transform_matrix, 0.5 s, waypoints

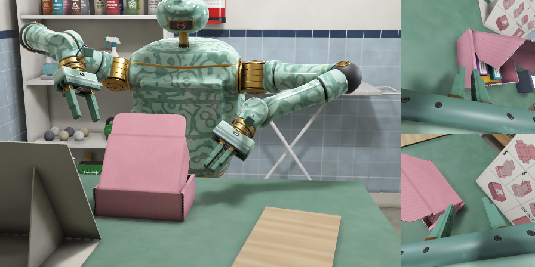R 618 -136 251, 47 43 -77, 86 -42 29, 51. L 515 163 106, 65 -51 -57, -26 -85 46, 12. Base. Camera 1764 374 500, -95 -18 -24, -19 98 0
right matrix: 0.203 0.858 0.472 0.618 0.798 -0.424 0.429 -0.136 0.568 0.289 -0.770 0.251; gripper: 0.051
left matrix: 0.719 -0.258 0.646 0.515 0.150 -0.849 -0.507 0.163 0.679 0.461 -0.571 0.106; gripper: 0.012
base: 0.000 0.000 0.000

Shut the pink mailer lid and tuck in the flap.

right matrix: 0.085 0.909 0.409 0.623 0.879 -0.261 0.399 -0.088 0.469 0.325 -0.821 0.263
left matrix: 0.814 -0.222 0.536 0.517 0.203 -0.757 -0.621 0.160 0.544 0.615 -0.571 0.106
